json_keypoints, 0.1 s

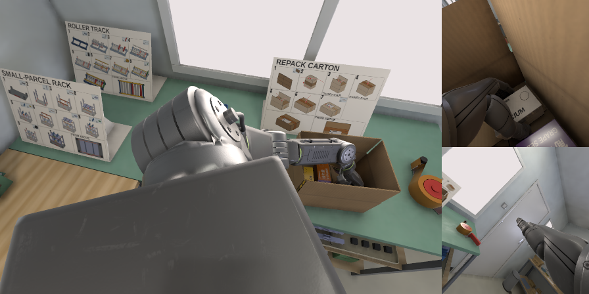R 505 -340 1099, 56 31 -77, 67 37 64, 25, tips 47 87 63, 22 121 82, 4 129 85, -15 122 82, -34 104 71. L 567 223 846, -18 -22 -96, -91 41 7, 54, tips 13 -6 104, 18 -73 105, 3 -72 106, -11 -76 102, -23 -74 92. Base. Head 75 57. Camera 71 67 1575, 14 53 -83, 97 -26 0
{"right": {"points": [437.7, -378.1, 1191.1, 489.8, -348.7, 1084.7, 520.3, -332.2, 1113.8], "thumb": [47.1, 86.9, 62.6], "index": [22.4, 120.6, 81.5], "middle": [3.7, 129.1, 85.5], "ring": [-14.6, 121.7, 82.0], "little": [-33.8, 103.6, 71.4]}, "left": {"points": [587.9, 249.8, 961.1, 532.9, 238.3, 848.7, 600.4, 207.7, 843.4], "thumb": [13.0, -5.6, 104.3], "index": [18.2, -72.7, 105.5], "middle": [3.5, -72.3, 105.6], "ring": [-10.9, -76.2, 102.1], "little": [-22.6, -74.5, 91.7]}, "base": [0.0, 0.0, 0.000], "head": [1.307, 0.988]}

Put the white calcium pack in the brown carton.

{"right": {"points": [437.9, -377.9, 1191.3, 490.0, -348.5, 1084.8, 520.5, -332.0, 1113.8], "thumb": [47.0, 87.0, 62.6], "index": [22.4, 120.1, 81.5], "ring": [-15.2, 121.1, 82.2]}, "left": {"points": [588.6, 249.9, 975.3, 533.4, 238.4, 863.0, 601.0, 207.7, 857.6], "thumb": [13.6, -5.0, 104.4], "index": [18.1, -72.1, 105.5], "middle": [3.5, -71.6, 105.7], "ring": [-10.9, -75.1, 102.1], "little": [-22.5, -74.1, 91.7]}}
